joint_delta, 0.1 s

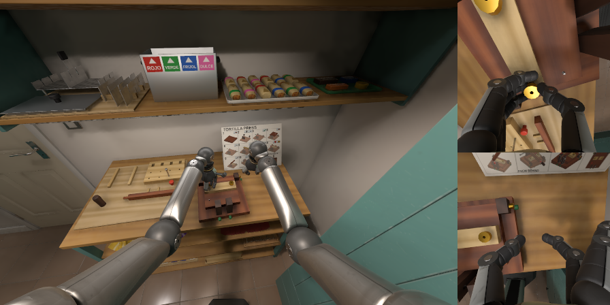R joints 34 -2 -13 75 -9 -91 103, 700 -134 173, 30 -4 -95, 14 -99 8, 27, tips 0 -23 145, 23 101 130, 0 22 147, -23 101 131. L joints 37 -7 -6 59 -20 -96 14, 655 104 110, 0 1 -100, -97 26 0, 15, tips 0 14 143, 23 -2 141, 0 -19 147, -23 -15 146. Torso joints 936. Base. Head 0 41. Camera 141 -2 811, 75 0 -66, 0 -100 0

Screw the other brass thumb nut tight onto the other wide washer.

R501500499499500501500499t500500500i500502498m500500500r500502498 L514504532479366498326485t500480490i500500500m500518493r500515494 B500500500
